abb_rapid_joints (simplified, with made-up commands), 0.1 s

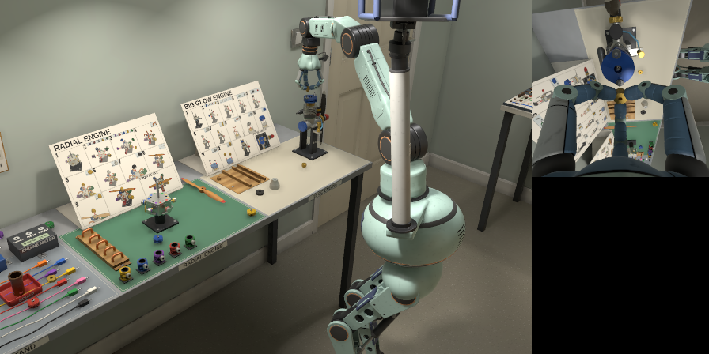R joints 40 32 63 6 78 -167, 457 -373 1095, 0 0 -100, -59 81 0, 14, tips 0 -15 132, 13 8 132, -13 8 132. Torso joints 268. Base. Camera -357 1651 1871, 39 -79 -48, -89 -45 2
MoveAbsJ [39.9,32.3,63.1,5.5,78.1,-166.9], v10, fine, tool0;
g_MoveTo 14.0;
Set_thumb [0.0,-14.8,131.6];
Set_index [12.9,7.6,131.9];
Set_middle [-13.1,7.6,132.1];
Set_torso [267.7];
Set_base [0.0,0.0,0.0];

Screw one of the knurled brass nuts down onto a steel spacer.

MoveAbsJ [39.8,32.2,63.6,5.5,77.5,-166.8], v30, fine, tool0;
g_MoveTo 0.0;
Set_thumb [0.0,1.3,119.5];
Set_index [-9.0,-5.3,110.9];
Set_middle [8.9,-6.3,111.1];
Set_base [0.1,0.1,0.0];
